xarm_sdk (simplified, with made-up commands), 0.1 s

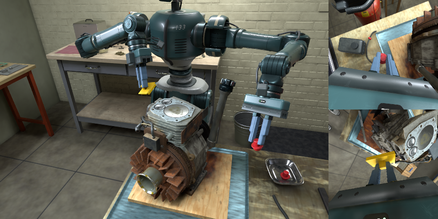R 466 50 340, 33 24 -91, 50 78 38, 17. L 551 457 270, 50 -5 -87, -38 -91 -17, 16. Base. Camera 1128 456 697, -77 -38 -52, -42 91 -5
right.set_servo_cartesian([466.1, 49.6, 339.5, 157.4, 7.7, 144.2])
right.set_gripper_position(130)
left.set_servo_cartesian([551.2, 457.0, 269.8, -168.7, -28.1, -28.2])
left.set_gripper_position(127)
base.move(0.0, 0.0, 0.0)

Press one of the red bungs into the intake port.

right.set_servo_cartesian([471.5, 47.5, 320.6, 156.5, 0.3, 138.4])
right.set_gripper_position(7)
left.set_servo_cartesian([572.2, 425.3, 298.2, -165.0, -24.9, -31.7])
left.set_gripper_position(2)
base.move(0.0, -0.1, 0.0)
